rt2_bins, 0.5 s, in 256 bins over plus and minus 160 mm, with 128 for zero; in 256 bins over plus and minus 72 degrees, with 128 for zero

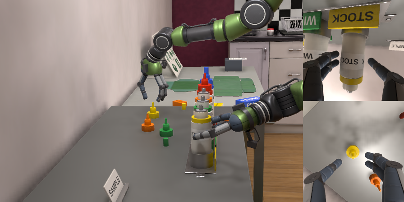R 650 -379 83, -1 1 -100, -87 49 1, 55, tips 0 -37 145, 12 35 146, -12 36 146. L 436 122 102, 90 -24 -37, 26 97 0, 69, tips 0 44 146, 12 -42 147, -12 -42 146. Base. Camera 394 1327 483, 15 -96 -23, -99 -14 -3

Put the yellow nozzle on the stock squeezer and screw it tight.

0 129 127 103 128 128 128 143 128 128 128 128 128 128 128 128 128 128 128 128 128 128 128 114 128 128 128 128 128 128 128 128 128 128 128 128
